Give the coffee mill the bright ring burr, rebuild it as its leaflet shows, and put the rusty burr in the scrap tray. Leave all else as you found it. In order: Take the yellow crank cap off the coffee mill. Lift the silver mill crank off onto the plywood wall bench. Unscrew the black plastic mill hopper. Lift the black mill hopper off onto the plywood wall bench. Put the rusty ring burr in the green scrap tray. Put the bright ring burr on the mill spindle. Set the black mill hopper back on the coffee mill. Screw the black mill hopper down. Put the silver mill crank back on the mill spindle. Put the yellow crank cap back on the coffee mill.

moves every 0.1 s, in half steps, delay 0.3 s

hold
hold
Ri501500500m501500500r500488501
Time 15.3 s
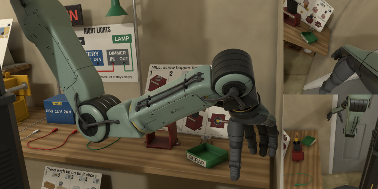C515 R551587410500600500563500577115t519487648i527625649m505626650r484626645e467560426

Ri502500500m502500500r500451492
Ri503500500m502500500r502430465
Rm502500500r503440438
Rr504472444
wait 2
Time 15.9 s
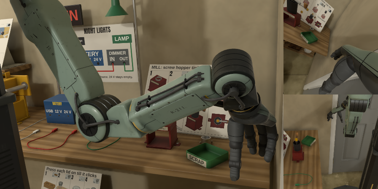C515 R551587410500600500563500577115t519487648i530625649m507626650r484563624e467560426

hold
R500496500
R500486500e500486500
R500472500e500472500
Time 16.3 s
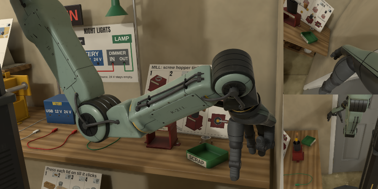C515 R551587410500600500563500577115t519487647i530625649m508626650r487549580e467560426

R500462500e500462500
R499452501e501458499
R500448500e501456499
R500452500e501458499
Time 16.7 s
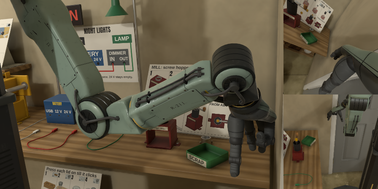C515 R551583410500600500563500577115t519487647i530625649m508626650r487549580e467555426

R500462500e500460500
R500462500e500460500
R500460500e500460500
R500460500e500460500
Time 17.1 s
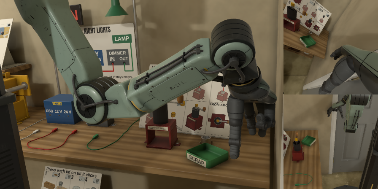C515 R551572410500600500563500577115t519487647i530625649m508626650r487549580e468545425

R500462500e500460500
R500460500e500460500
R500458500e500460500
R500460500e500460500
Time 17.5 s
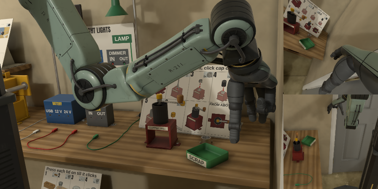C515 R551564410500600500563500577115t519487647i530625649m508626650r487549580e468537425

R500460500e500460500
R499464501e499460501
R499474501e496462504
R500488500
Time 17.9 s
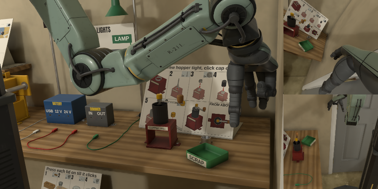C515 R551555409500600500563500577115t519487647i530625649m508626650r487549580e468528425

hold
hold
hold
hold
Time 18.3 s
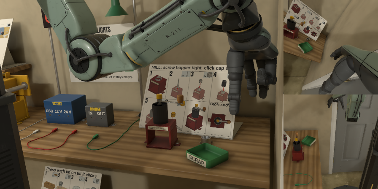C515 R551550410500600500563500577115t519487647i530625649m508626650r487549580e467523426

R491500522500498500500t500501500i500498501m500499500
R482502545500496500500t500504501i500493501m500496500
R473506570500496500500t500507501i500490501m500492500
R468508588500494500500t500509501i500489500m500490500
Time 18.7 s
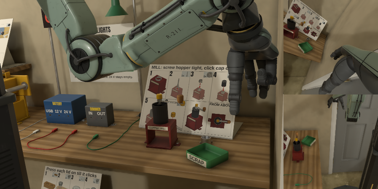C515 R551550410500600500563500577115t519487647i530625649m508626650r487549580e466523427

R463508598500492500500t500511500i500490499m500489500
R463508598500492500500t500511500i500490500m500489500
R463510598501494501500t500511500i500490500m500489500
R463510598503492500500t500510500i501490500m500489500
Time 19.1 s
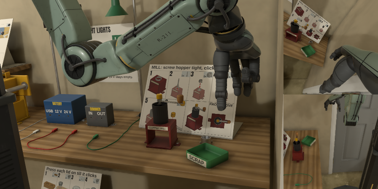C515 R544552426500600499560500580100t520496649i530613650m508616650r487549580e458529436

R463508598503492500500t500511500i500489500m500489500
R463508598501494501500t500511500i500489500m500489500
R463510598501492501500t500510500i500495500m500494500
R463510598503492500500t500503500i500496500m500495500
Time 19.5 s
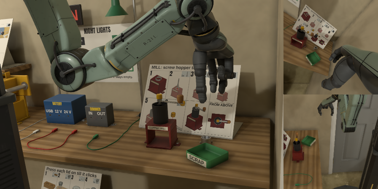C515 R536554448501600499555500583073t520509649i531600650m508602650r487549580e448533445

R465508597503492500500t500502500m500496500
R463508598503492500500t500499500i500499500m500499500
R463508598501494499500t500507499i500496499m500497499r500500498
R463510598501494499500t500501500i501500500m500499500r499500500
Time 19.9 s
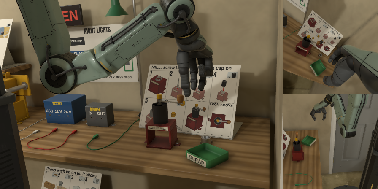C515 R528556470500600499551501586055t520519649i531591650m508593650r487549580e439535451

R463510598503492500500t500502500i500499500
R465508597503492500500i500502500r500500501
R465508597503492500500
R465510597503492500500i500501500
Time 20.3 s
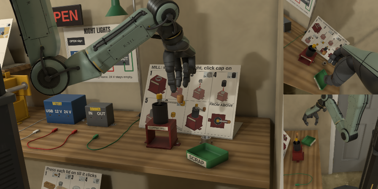C515 R520557489500600499547501588048t520522648i531589650m508591649r487549579e433535453

R465510597503494500500
R466508592503494500500
R474506571503494500500
R485504548
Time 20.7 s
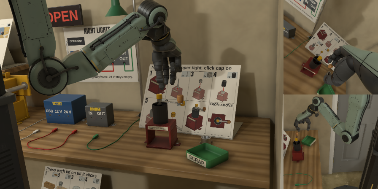C515 R511560513500600499541501591050t520521649i531591650m508591650r487549580e430535454

R494500522
R500500506
R500500500
hold
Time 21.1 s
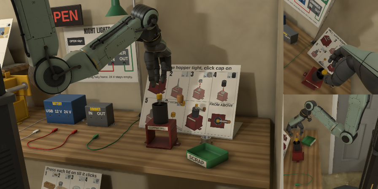C515 R506561527500600499538501592050t520521649i531591650m508591650r487549580e431535456

hold
hold
hold
R506522497t500503500i500497500m500497500
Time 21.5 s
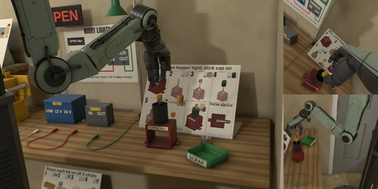C515 R506561527500600500538500592050t520521649i531591650m508591650r487549580e431535455

R509542495t500505500i500495500m500495500
R507546496
R504540499t500504500i500495500m500495500
R503536500t500504500i500495500m500495500
R500528500
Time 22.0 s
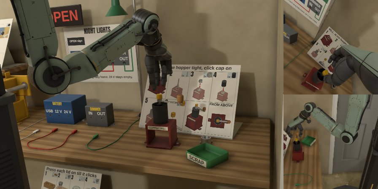C515 R507567526500600500538500592043t520525649i531587650m508587650r487549580e430535455

R500516500i500499500m500499500
Rt500511498i499495499m500495498r500500497
Rt500502500i500500501m501500500r500499500
Rt500506499i500497499m500497499r500500499
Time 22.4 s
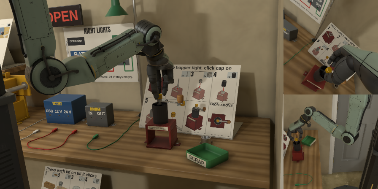C515 R508573526500600500538500592035t520528649i531582650m508582650r487549580e429536454

Rt500497501i501500500m500500501r500500502
Rt500502501i500496500m500496501
Rt500502501r500500501
Rt500504500i500496500m500495500
Rt500505500i500495500m500494500
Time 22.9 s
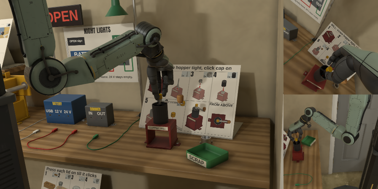C515 R508574526500600500538500592026t520534648i531579649m508579649r487548579e428536454

Rt499501500i500495500m500494500
Ri500495500m500495500
Ri500495500m500499500
Ri500495500m500500499
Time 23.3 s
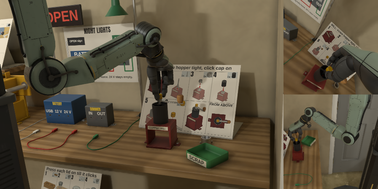C515 R508574526500600500538500592019t520536649i531575650m508574650r487548580e428536454

Ri500495500
Rt500504499i500499499m500498499
Rt502519495i498493497m499491497r500500498
Rt503533488i497487494m499485493r500500496
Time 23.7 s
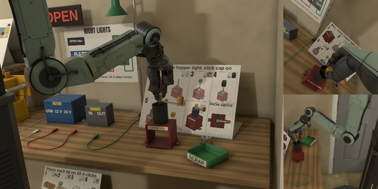C515 R508574526500600500538500592016t519535649i531569650m508572650r487548580e428536454

Rt504537485i496483493m499483492
Rm499483492r500500496
R501492501t504537484i497482492m499482491r500500497
R501486501t504538483i497481492m499481491r500500497
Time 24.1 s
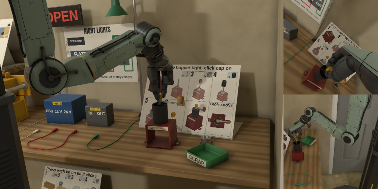C515 R507574526500600500538500592011t520539649i531568650m508570649r487548577e428536454

R501482501t504540481i496480491m499480489r500500497
R500482500r500501497
R501484499r500501497
R503484500
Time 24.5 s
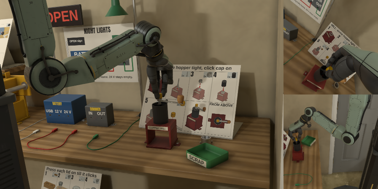C515 R507573526500600500538500592010t520540648i531567649m508570650r487548574e428536454

R504478499t503537483i498479491m504481490r500501497
R513470496
R541470486
R570480472t500533484i496484492m505478487r500502499
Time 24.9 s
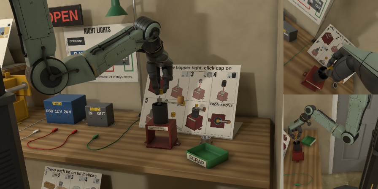C515 R508569526500600500538500592007t521542648i529567650m502569649r487549570e429535454

R590494467t498523489i497491495m506477487
R597508466t497521490i497492496
R593528464t499525489i497491496m504472485
R584548467t502529485i498492496m507479490
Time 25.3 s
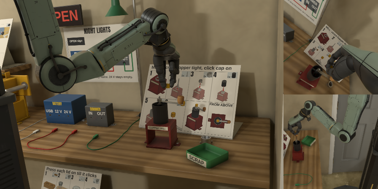C515 R519564522500600501538499592000t521548646i531560647m502574651r487551567e440534459

R574564471
R569574474t504529485i498494497m502471486
R561582478i498493497m501469484
R557586479m502470486
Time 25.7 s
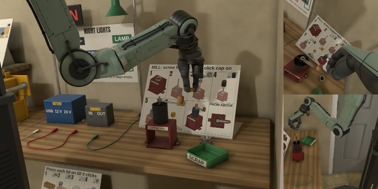C515 R537570516499600500538500593000t521551645i529555645m505577652r487552567e450532460

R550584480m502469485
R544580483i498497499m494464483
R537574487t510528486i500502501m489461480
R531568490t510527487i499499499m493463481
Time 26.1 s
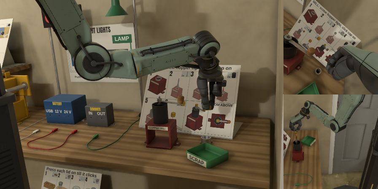C515 R552589510499600500538500593000t517552644i528551643m516583654r487552567e464528461

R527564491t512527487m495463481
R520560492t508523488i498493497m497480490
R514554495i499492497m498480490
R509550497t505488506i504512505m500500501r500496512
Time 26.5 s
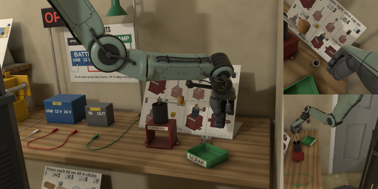C515 R561605507499600500538500593000t516558642i528553644m509567649r487552567e475522461

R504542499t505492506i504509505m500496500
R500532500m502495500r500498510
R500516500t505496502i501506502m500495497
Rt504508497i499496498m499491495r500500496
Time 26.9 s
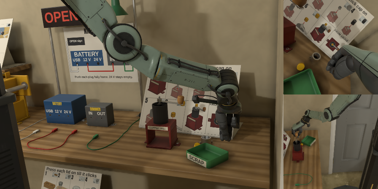C515 R564617506499600500538500592000t515556644i529555646m507567651r487549573e485516463

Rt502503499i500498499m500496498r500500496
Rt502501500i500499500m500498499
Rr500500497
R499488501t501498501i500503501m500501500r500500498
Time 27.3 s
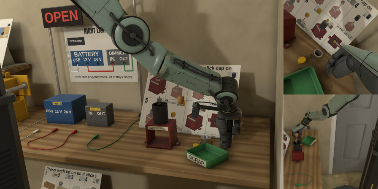C515 R564620505500600500538500592000t518552647i530561649m508564649r487548577e487514463

R496470501501500501500t501488502i501512502m500511501r500500502
R490456501t501478501i500519501m500520500r500500505
R486448502500500503500t500479501i499516500m500519500r500500506
R481446507501500504500t500486499i499514499
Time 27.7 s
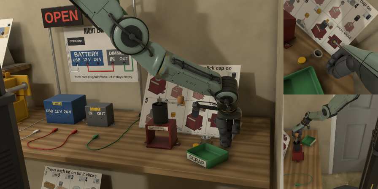C515 R564618506500600500538500592000t519550648i531563650m508565650r487548574e483517462

R480444508501500504500
R473436509501500504500
R467426512501500504500t500499500
R459420514503500506500
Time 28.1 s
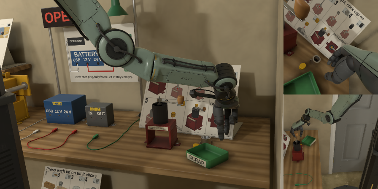C515 R561608506499600501538500592035t519529649i530581650m508584650r487548580e475522461

R450416517501500507500
R443418521501500507500
R436422522503500509500
R430430525503500509500
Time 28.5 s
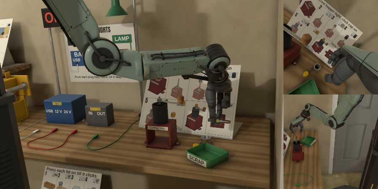C515 R552590509496600502539499592040t519526648i530586650m508585650r487548580e463528460

R424440528503500509500
R429454523
R446470518
R467486512501498504500
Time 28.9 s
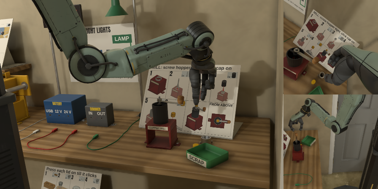C515 R538573514492600504539500592040t519526648i530586650m508585650r487548580e452532460

R489496505
hold
hold
hold
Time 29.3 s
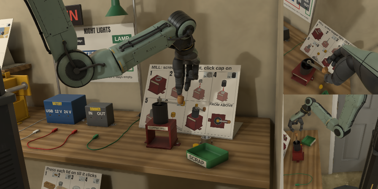C515 R527567517490599505539500592040t519526648i530586650m508585650r487548580e447533459

hold
hold
hold
R498512504499496499500t500502500i500499500m500498500
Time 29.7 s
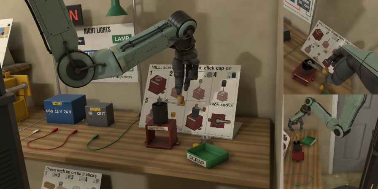C515 R528568517489599505539500592040t519526648i530586650m508585650r487548580e448533459

R495526510499492496500t500501500i500501500m500499500
R494530508t501508499i500497500m500496499r500500498
R496528504t500501500i500499500m500499500r500500499
R497526503500498500500t500501500i501500500m500499500
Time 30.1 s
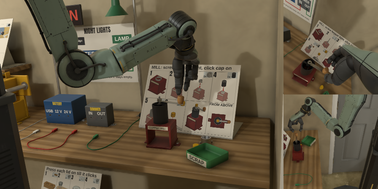C515 R527569518490599504537500593039t519527648i530586650m508584650r487548580e447533459

R499524501t500509498i500496499m500495498r500500499
R499514499t500499500i500499500m499500500r500500501
R499504499t500502500m500499500
Rt500495501i500500501m500503501
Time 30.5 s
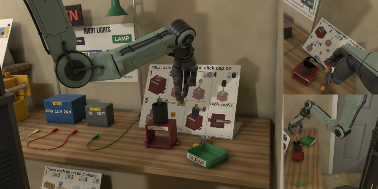C515 R527575519490599503535500594035t520530648i531585650m508583650r487548579e446533459

hold
Rt500499500m500499500
Rt500504501i500496500m500496501
Ri500494500
